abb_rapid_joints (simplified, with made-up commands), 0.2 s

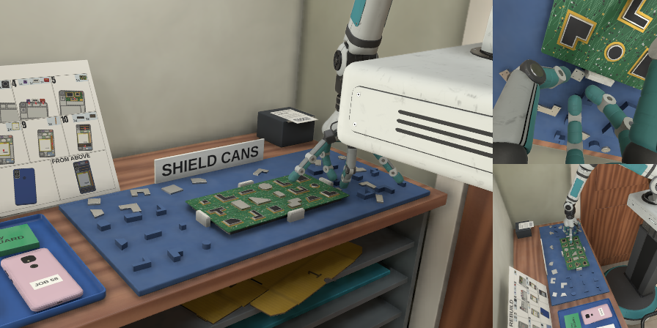R joints 34 57 100 1 23 4, 487 -282 42, 0 0 -100, 78 -62 0, 27, tips 0 -22 147, 113 -37 129, 13 17 147, -13 17 147, -113 -37 129. Torso joints 888. Base. Camera -129 623 474, 66 -66 -36, -69 -72 5
MoveAbsJ [33.6,57.4,99.8,0.6,22.8,4.5], v10, fine, tool0;
g_MoveTo 27.0;
Set_thumb [0.0,-21.5,146.8];
Set_index [112.8,-36.6,129.2];
Set_middle [12.8,17.2,146.5];
Set_ring [-12.7,17.4,146.9];
Set_little [-112.8,-36.6,129.2];
Set_torso [887.9];
Set_base [0.0,0.0,0.0];

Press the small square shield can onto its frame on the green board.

MoveAbsJ [33.5,58.4,99.3,0.6,22.4,4.5], v40, fine, tool0;
g_MoveTo 16.3;
Set_thumb [0.0,-15.6,146.8];
Set_index [113.1,-36.8,129.4];
Set_middle [10.3,13.7,146.5];
Set_ring [-9.6,12.3,146.9];
Set_little [-112.8,-36.5,129.3];
Set_base [0.2,-0.1,0.0];
